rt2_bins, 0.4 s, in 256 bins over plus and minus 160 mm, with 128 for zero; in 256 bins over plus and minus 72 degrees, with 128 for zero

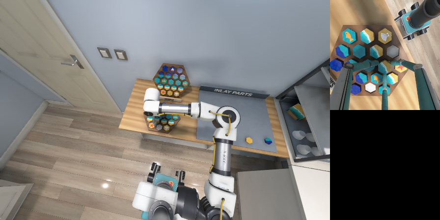R 474 172 41, 0 -2 -100, -58 81 -2, 43, tips 0 -28 199, 23 14 199, -25 14 199. Base. Camera 133 14 878, 46 13 -88, 26 -97 0

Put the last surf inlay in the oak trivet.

0 128 128 122 128 128 128 191 128 126 128 131 129 129 125 130 128 128 128 128
